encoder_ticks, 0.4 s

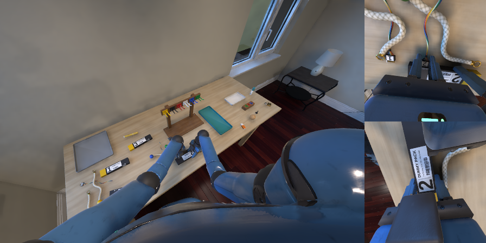R joints 8 10 71 19 -88 -114, 462 -195 859, -8 34 -94, 97 25 0, 48. L joints -38 29 45 0 -73 -129, 477 -93 860, 1 0 -100, 23 -97 1, 21. Torso joints 845. Base. Camera 103 -20 1764, 60 -16 -79, -26 -96 0
2136,2158,2854,2261,1043,750,48,1617,2376,2557,2048,1215,585,21,845,0,0,2048

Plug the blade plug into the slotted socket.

2134,2157,2855,2259,1044,747,66,1617,2376,2556,2047,1218,586,35,845,0,0,2048
